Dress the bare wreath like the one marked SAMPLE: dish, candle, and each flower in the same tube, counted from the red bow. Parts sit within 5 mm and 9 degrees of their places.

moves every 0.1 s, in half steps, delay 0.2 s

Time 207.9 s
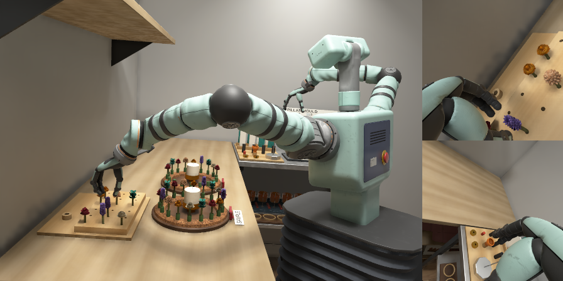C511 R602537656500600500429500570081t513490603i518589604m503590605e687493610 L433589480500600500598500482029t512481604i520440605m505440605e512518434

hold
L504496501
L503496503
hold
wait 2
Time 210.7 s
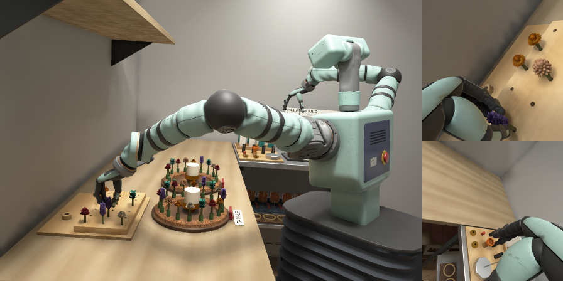C511 R602537656500600500429500570081t513490603i518589604m503590605e687493610 L433597481500600500598500482010t513474605i520451606m505451605e509521436

L502444500
L502426499
L504418501
L508420510
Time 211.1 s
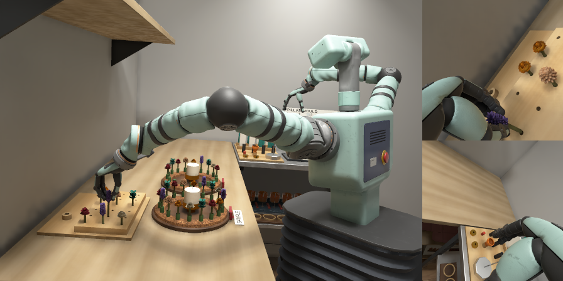C511 R602537656500600500429500570081t513490603i518589604m503590605e687493610 L433590481500600500598500482009t513474605i520451605m506452605e511519434

L516434535500498500500
L526454562500496500500
L533472584500496500500
L537484595500494500500
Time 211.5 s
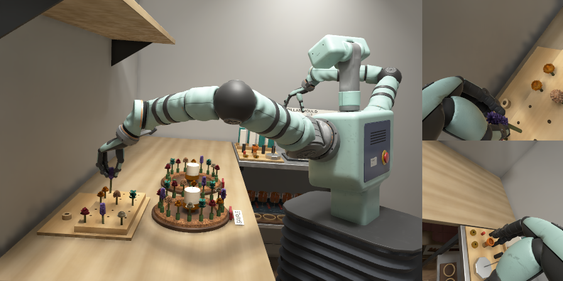C511 R602537656500600500429500570081t513490603i518589604m503590605e687493610 L435574484500600500599500483009t513474605i521452605m506452606e514515433

L540492600500494500500
L542496601500494500500e457520551
L542498599500494500500e457516558
L540496598500496500500e458518564
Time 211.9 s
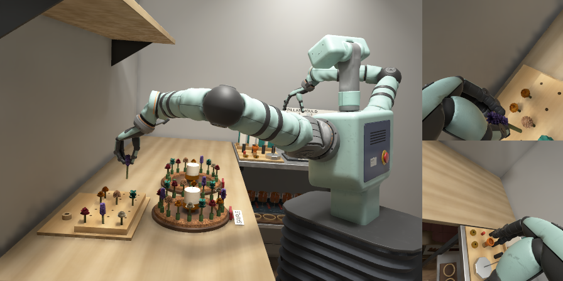C511 R602537656500600500429500570081t513490603i518589604m503590605e687493610 L442571505500600500599500487009t513474605i521452605m506452606e507519439

L542498599500496500500e458520572
L542498601502494500500e462516581
L540498600502494500500
L540498598500496500500
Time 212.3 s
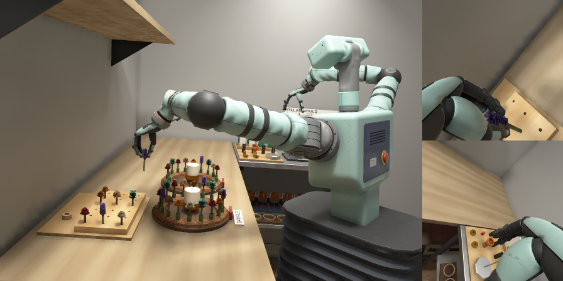C511 R602537656500600500429500570081t513490603i518589604m503590605e687493610 L451571527500600499600500491009t513474605i521452605m506452606e498523453

L540496598500496500500
L541498596500494500500
L539506594502494500500
L537514585502496500500
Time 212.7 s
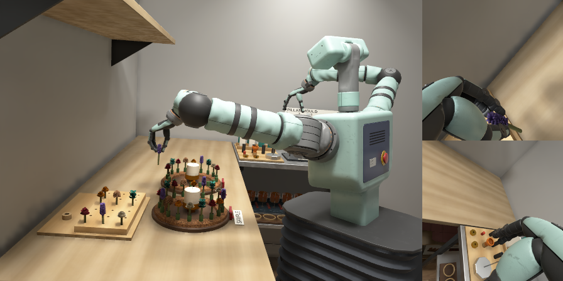C511 R602537656500600500429500570081t513490603i518589604m503590605e687494610 L460571549500600500600500495009t513474605i521452605m506452606e492525473

L527520558
L513522530500498500500
L506514510
L502504500502500500500
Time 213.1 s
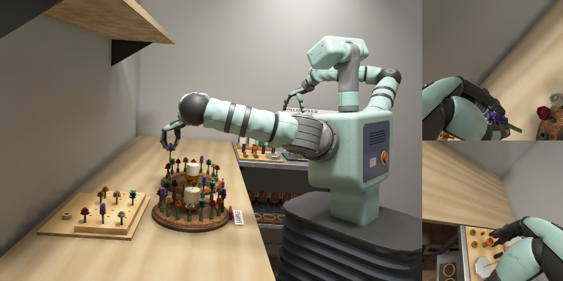C511 R602537656500600500429500570081t513490603i518589604m503590605e687494610 L467574568500600500600500499009t513474605i521452605m506452606e491527491

L501498496
hold
hold
hold
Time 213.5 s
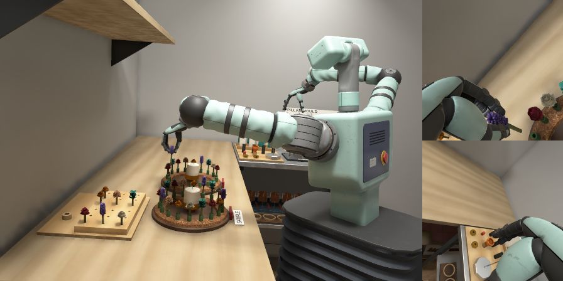C511 R602537656500600500429500570081t513490603i518589604m503590605e687494610 L468576569500600500600500499009t513474605i521452605m506452606e491528493

hold
L499498496
hold
L501496496t501494498i499502500m500502499
hold
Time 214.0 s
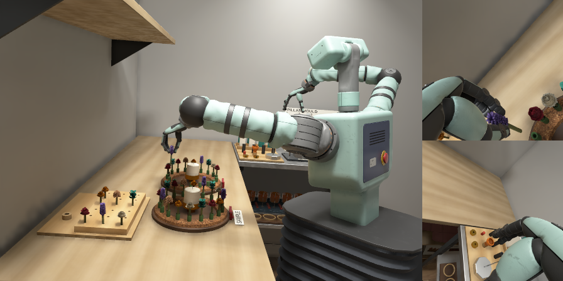C511 R602537656500600500429500570081t513490603i518589604m503590605e687494610 L468576569500600500600500499009t513474605i521452605m506452606e491528493

hold
L502506499500500502500
L502516499501500504500
L502528500501500504500
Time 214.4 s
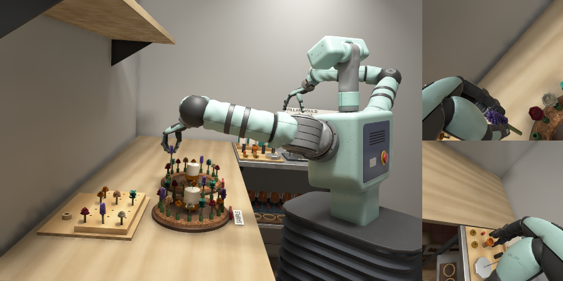C511 R602537656500600500429500570081t513490603i518589604m503590605e687494610 L468576569500600500600500499009t513473604i520451606m506452606e491528493

L504536499
L502536499500500502500
L500532498
L499528496
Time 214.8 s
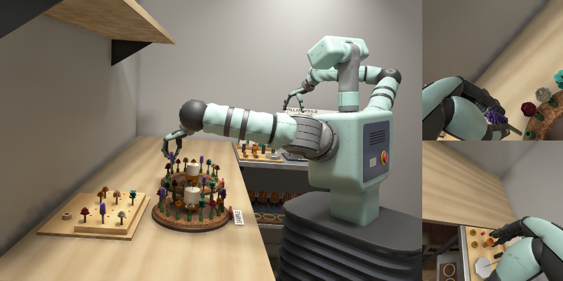C511 R602537656500600500429500570081t513490603i518589604m503590605e687494610 L468584569497600500600503499009t513473604i520451606m506452606e491531494

L496522493502500500500
L498518493
L500516498
L502512500i499503499m499503499
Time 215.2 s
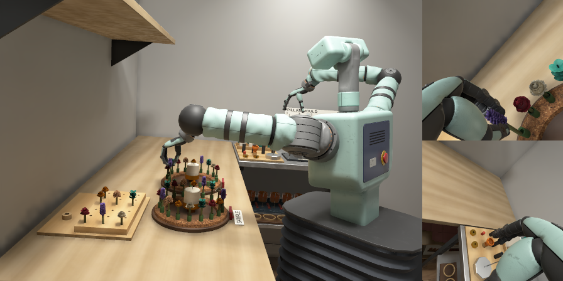C511 R602537656500600500429500570081t513490603i518589604m503590605e687494610 L467590569497600500600503499009t513473604i520451606m506452606e491535494

L502510499
L502506499t499502501i501500500m500499500
Lt499503501i501499500m500499500
Lt500499500i500501500m500501500
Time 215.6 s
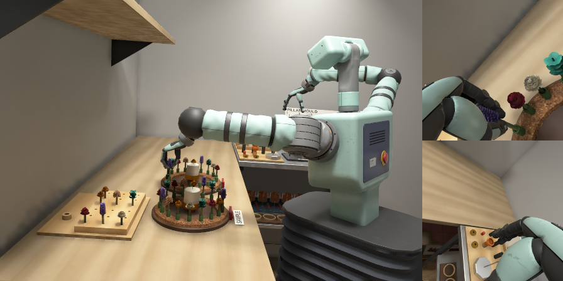C511 R602537656500600500429500570081t513490603i518589604m503590605e687494610 L467593569497600500600503499001t514468603i519454605m505455604e491537494

hold
hold
L500496498t500502500i500497500m500497500
Lt499508501i501490501m500490501
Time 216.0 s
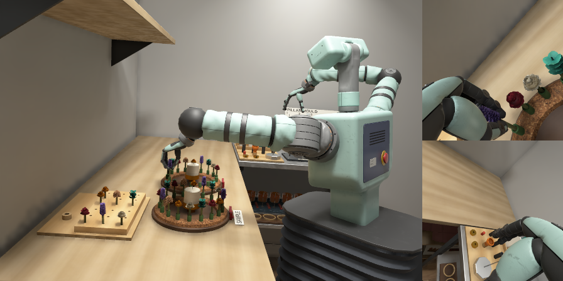C511 R602537656500600500429500570081t513490603i518589604m503590605e687494610 L467593569497600501600503499001t513469603i520455605m505455605e491537494

L501494496t499512501i500486500m500486501
Lt500510501m500488501
L500494498m500493500
L500492498t500503500
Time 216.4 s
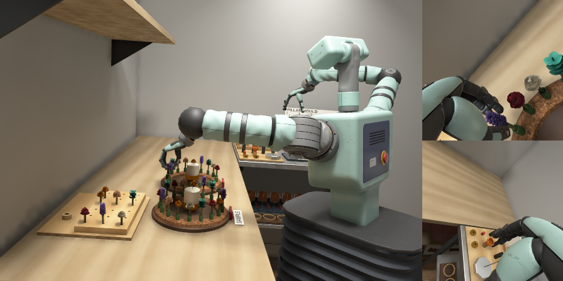C511 R602537656500600500429500570081t513490603i518589604m503590605e687494610 L467593569497600501600503499020t513477604i520444605m505444605e491537494

L502478499
L501462496
L492454482498506500500
L484454463498514501500
